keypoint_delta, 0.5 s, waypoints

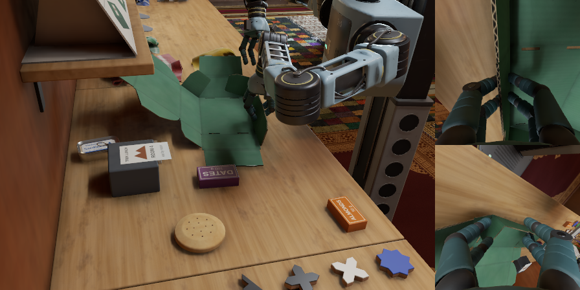R 145 470 1285, 3 88 -48, 62 -40 -68, 51, tips 19 -33 131, 19 34 131, -19 34 131, -19 -33 131. L 132 559 1069, -11 99 10, -99 -10 -5, 0, tips 19 6 130, 19 -7 130, -19 -7 131, -19 6 130. Base. Camera 1396, 2 53 85, 100 -3 0

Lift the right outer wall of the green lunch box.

R489491407489502526528541587t500500500i500500500m500501500r500500500 L500500500500500500500500500t500482490i500527482m500527483r500471479 B500500500
